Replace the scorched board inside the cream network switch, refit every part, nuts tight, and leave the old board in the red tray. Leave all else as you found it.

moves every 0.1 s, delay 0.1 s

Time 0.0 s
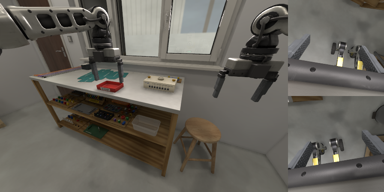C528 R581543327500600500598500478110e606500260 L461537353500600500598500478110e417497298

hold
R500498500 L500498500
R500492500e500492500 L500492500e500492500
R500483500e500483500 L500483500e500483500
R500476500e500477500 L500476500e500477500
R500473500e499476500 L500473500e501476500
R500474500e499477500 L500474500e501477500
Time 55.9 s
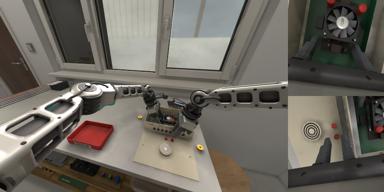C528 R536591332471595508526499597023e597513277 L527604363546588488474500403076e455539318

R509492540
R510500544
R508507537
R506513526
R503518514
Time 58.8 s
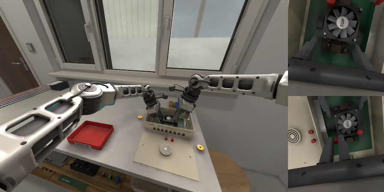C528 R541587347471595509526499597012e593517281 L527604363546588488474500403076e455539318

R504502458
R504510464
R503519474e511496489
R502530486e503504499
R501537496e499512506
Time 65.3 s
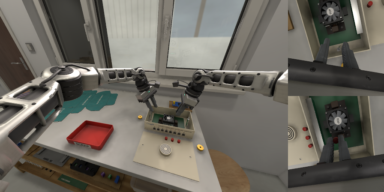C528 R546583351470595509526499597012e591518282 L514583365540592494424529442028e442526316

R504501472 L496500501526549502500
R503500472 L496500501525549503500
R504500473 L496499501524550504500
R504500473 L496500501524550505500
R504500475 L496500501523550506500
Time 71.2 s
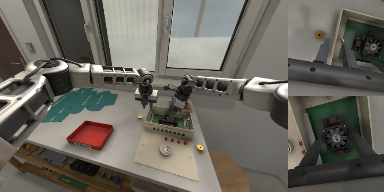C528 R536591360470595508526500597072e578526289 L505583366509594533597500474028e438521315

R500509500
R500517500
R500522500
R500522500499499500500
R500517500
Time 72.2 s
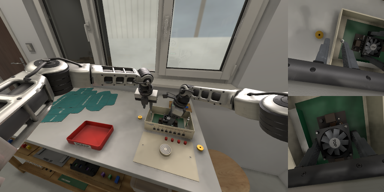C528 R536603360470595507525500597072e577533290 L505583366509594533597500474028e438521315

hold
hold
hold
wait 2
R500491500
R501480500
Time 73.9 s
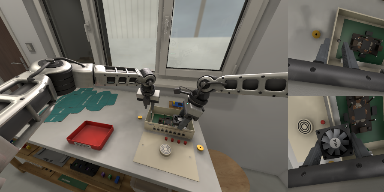C528 R545585333470595508525500597059e603511271 L511583365509594532597500475028e444521316

R508512471 L537505492
R504521484 L525510494
R501525493 L512516498
R501521498 L504518499
R500513500 L500511500
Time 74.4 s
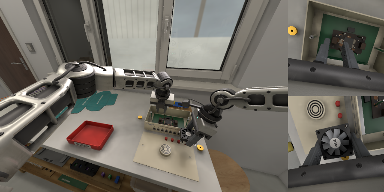C528 R548593322470595507525500597059e608514267 L525588363508594533597500475028e455525316

L500504500
hold
hold
L500505501
L500511502501500500500
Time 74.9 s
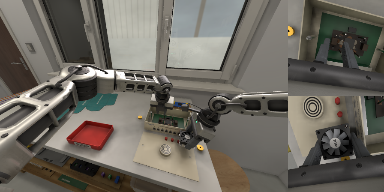C528 R548595322470595507525500597059e607514268 L525590363509594533597500474028e455525316

L500519503
L500523503
L500522502
L500517501
L500511500
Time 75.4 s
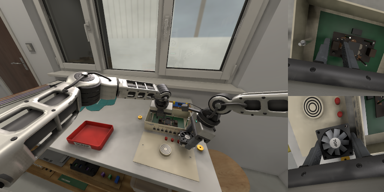C528 R548595322470595507525500597059e607514268 L525601364509594533597500474028e457531317

L500505500
L500502500
hold
L499500500500500500472
hold
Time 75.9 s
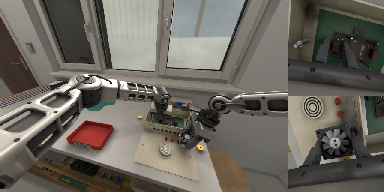C528 R548595322470595507525500597059e607514268 L525602364509594533597500474023e457532317

hold
hold
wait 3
L500490500
L500479500
L500465500
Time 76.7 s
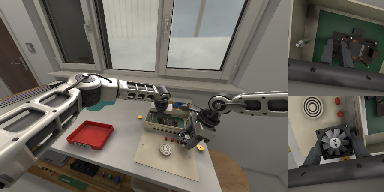C528 R548595322470595507525500597059e607514268 L525598364509594533597500474015e456530317

L498458499
L488462497
L477474495
L464487493e462485497
L454496490500499500500
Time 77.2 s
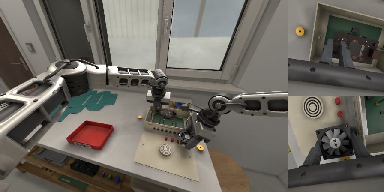C528 R548595322470595507525500597059e607514268 L516582362509594534597500474015e445520315

L448500488
L446500488499499500500
L446500488499499500500
L446500488
L445500488500499500500
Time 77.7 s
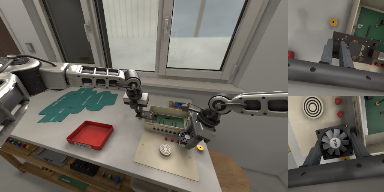C528 R548595322470595507525500597059e607514268 L488582355509594534597500476015e417519308

L445500488
L446500489
L446500489500499501500e458508468
L446500488e461509465
L446500488e463514462
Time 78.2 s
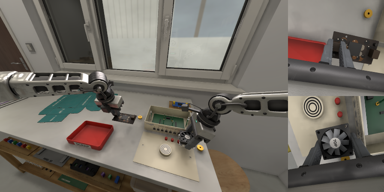C528 R548595322470595507525500597059e607514268 L459582348508594534597500477015e393524292

L446500488499499500500e466516459
L446500488
L447500489500499500500
L450501489
L458508491
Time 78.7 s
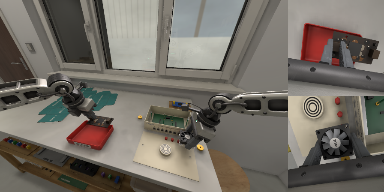C528 R548595322470595507525500597059e608514268 L431582342508594534598500478015e379534269

L468515493500499501500
L481520497
L493520499
L499512500
hold
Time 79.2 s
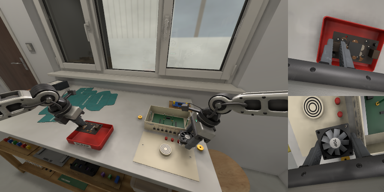C528 R548595322470595507525500597059e608514268 L422591340507594534598501479015e376538262

L501500500
hold
L500501500
L499505500
L499511500500500499500
L500519500
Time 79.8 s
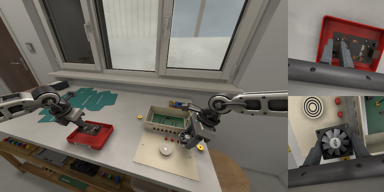C528 R548595322470595507525500597059e607514268 L421593340507594534598500479015e376538262

L500524499
L500522499
L500517500
L500511500
L500505500
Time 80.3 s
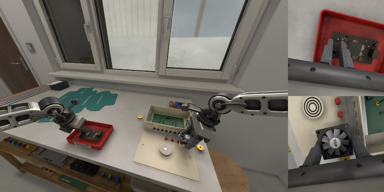C528 R548595322470595507525500597059e607514268 L421603340507594534598500479015e377539263

L500501500
hold
hold
L500500500500500500511
hold
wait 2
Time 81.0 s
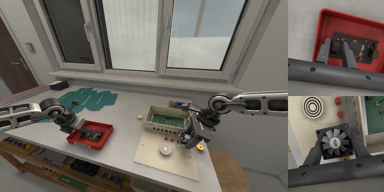C528 R548595322470595507525500597059e607514268 L422603340507594534598500479026e377539263

L500497500
L500492500
L500482500
L500470500
L500463500
L500461500
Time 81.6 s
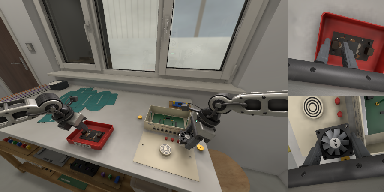C528 R548595322470595507525500597059e607514268 L421594340508594534598500479026e376538262

L500467500
L500477500
L500487500
hold
hold
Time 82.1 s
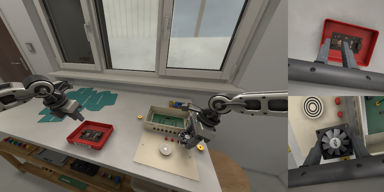C528 R548595322470595507525500597059e607514268 L421581340508594534598500479026e376538262

hold
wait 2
B500500499
R499500501 L501500500 B500500498
L502500501 B500500496
R498499501500499500500 L503500502 B500500495
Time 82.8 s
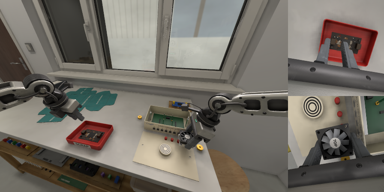C528 R547595322470595507525500597059e607514268 L422581340508594534598500479026e377537263

R497499501 L503500502500501500500 B500500493
R496500501500499500500 L502500501 B500500492
R495500502500499500500 L502500501 B500500490
R495500503500498500500 L503500502 B500500489
R494499503500498500500 L503500502500501500500 B500500488
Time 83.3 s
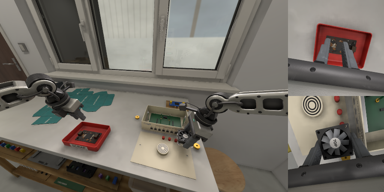C528 R545595323470595507523500597059e606514270 L423581341508594534598500478026e377537264

R492499503500498500500 L503500502 B500500487
R491499504500498500500 L503500502 B500500485
R491500504500497500500 L503500502 B500500483
R490500504500497500500 L503500501500501500500 B500500482
R488500504500497500500 L502500501 B500500482
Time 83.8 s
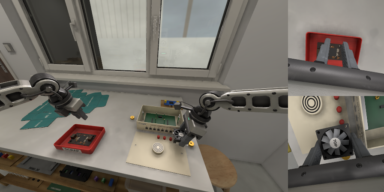C528 R540595325470595505518500598059e602515273 L425581342508594534597500477026e377536266

R487500505500497500500 L502500501 B500500481
R487500505500496500500 L502500501 B500500480
R486499505500496500500 L502500501500501500500 B500500478
R485499505500496500500 L502500501 B500500478
R484500505500496500500 L502500502 B500500477
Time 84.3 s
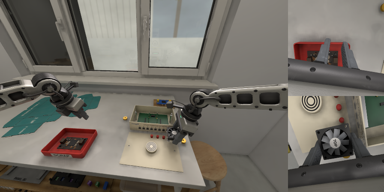C528 R533595327470595503511501599059e596516278 L426581342509594534597500475026e378536267

R483500505500496500500 B500500477
R483500505501496501500 L501500501 B500500476
R482499505501495501500 L501500500 B500500475
R482500504500495500500 L502500500 B500500475
R482500504500495500500 B500500475
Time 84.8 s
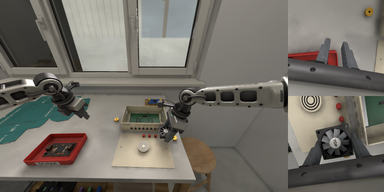C528 R524595330469595501503500600059e589518282 L427581343509594533597500475026e378535268

R481500504500495500500 B500500475
R481499504500495500500 B500500475
R480499503500495500500 B500500475
R480500503500495500500 B500500475
R481500502500496500500 B500500475
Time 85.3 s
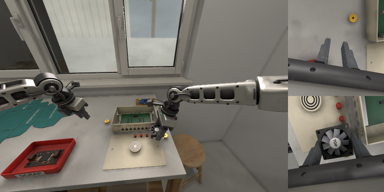C528 R513595332470595498494501600059e581520287 L427581343509594534597500475026e378535268

R481500502500495500500 B500500475
R481499502500495500500 B500500476
R480500502500495500500 L499500500 B500500477
R480500501501495500500 B500500477
R481500500500496500500 L498500499 B500500477
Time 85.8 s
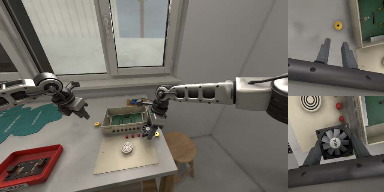C528 R503595332470595495485500599059e572522290 L427581343509594534597500475026e378535267

R483499500500496500500 B500500478
R483499500500495500500 L499500499 B500500480
R482500500500495501500 L498500499 B500500481
R483500500500496500500 B500500481
R485500500500497500500 L498500499 B500500482
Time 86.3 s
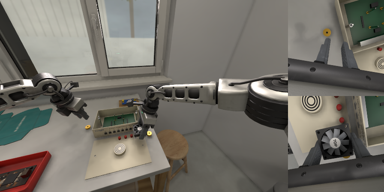C528 R494595332471595492477501597059e563524291 L426581342509594534597500476026e378536266

R486499499500497500500 L498500499500499500500 B500500483
R486500499500496500500 L498500499 B500500485
R486500499500496500500 L498499499 B500500486
R487500499500497500500 L497500498 B500500487
R489499499501498500500 L497500498500499500500 B500500489
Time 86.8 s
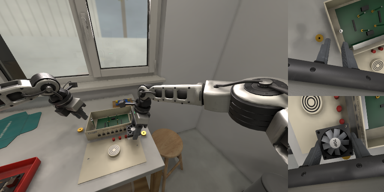C528 R486595332471595490470501596059e556526292 L425581342508594534597500476026e377536265

R490499499500498500500 L497500498 B500500490
R491499499500498500500 L497500498 B500500491
R492500498500498500500 L497500498 B500500493
R494500499500498500500 L497500498500499500500 B500500495
R495500499500498500500 L497500498 B500500496
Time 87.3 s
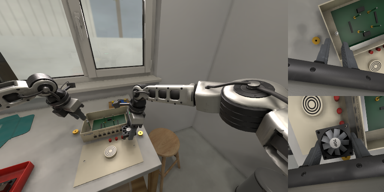C528 R482595331472595490467501594059e552527292 L423581341508594534598500478026e377537264

R495500499 L497500499
R496500499500499500500 L498500499
R497500500 L497500498500499500500
hold
R499499500
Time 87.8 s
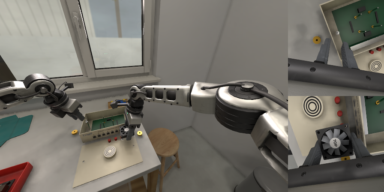C528 R480595331472595489465501594059e550528292 L422581340507594534598500479026e377537262

hold
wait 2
L503500508500498500503
L506500518501495500500
L510500533501491501500
L513500543501488501500
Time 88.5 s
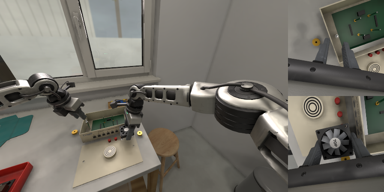C528 R480595331472595489465501594059e550528292 L423581345506594535599500484029e379534270

L515500550502486501500
L515499551503486501500
L516499551503486500500e532486542
L516499551503486500500
L516499551504486500500
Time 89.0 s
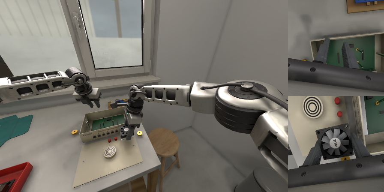C528 R480595331472595489465500594059e550528292 L431581371495593538600501509029e395527294

L516500550504486501500
L515500549504486501500
L513501545504488500500
L510510536504490500500
L507519525503493500500
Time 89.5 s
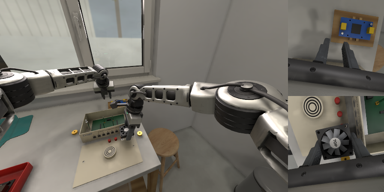C528 R480595331472595489465501594059e550528292 L438582397485590541595501532029e417528310

L503523513
L500520505
L499512501501500500500
hold
hold
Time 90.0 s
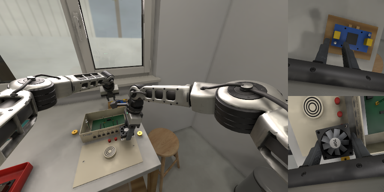C528 R480595331472595489465501594059e550528292 L440591402483589542593500536029e421533312

hold
L498503505
L496507511
L495512516
L495515517
